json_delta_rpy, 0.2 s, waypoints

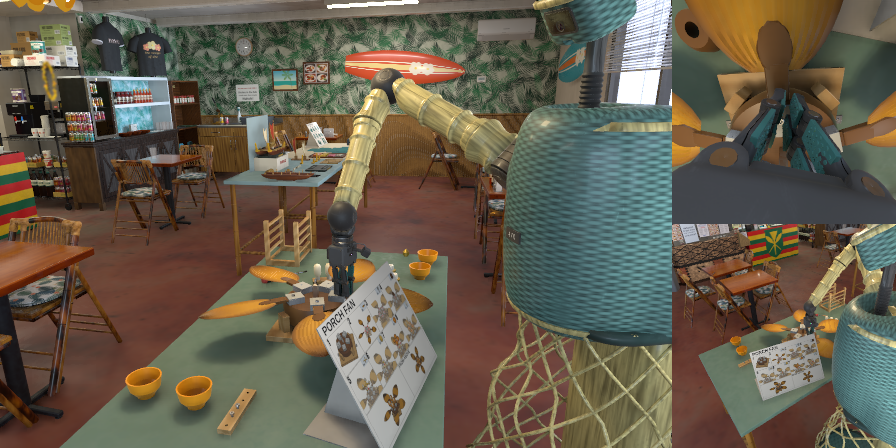R 536 -364 894, 0 0 -100, 66 75 0, 9. Base. Camera 752 984 1491, -14 -95 -27, -99 15 -2

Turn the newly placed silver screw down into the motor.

{"arm": {"position": {"x": 10.9, "y": 2.5, "z": -1.3}, "rotation": {"roll": -0.3, "pitch": 0.2, "yaw": -48.1}, "grip": 0.01}}
